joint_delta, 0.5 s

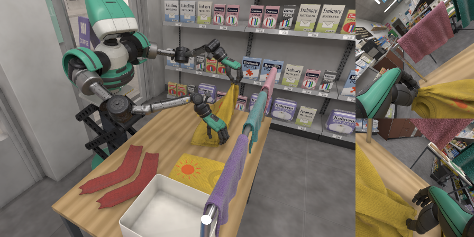R joints 78 16 -62 64 35 -68 44, 711 -71 39, 1 1 -100, 100 0 1, 45, tips 15 17 124, 21 77 126, 4 77 126, -12 77 122, -28 79 109. L joints 81 41 -50 88 43 -74 35, 698 218 206, 20 0 -98, -98 0 -20, 0, tips 13 -48 120, 20 -56 125, 4 -55 124, -13 -51 122, -28 -52 109. Torso joints 172. Base. Camera 919 -850 666, -39 74 -55, 89 46 -2

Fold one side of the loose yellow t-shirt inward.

R490492496492489511508499t500500500i500499500m500499500r500500500l500499500 Lt505481490i499518492m501506497r500499500l500500500
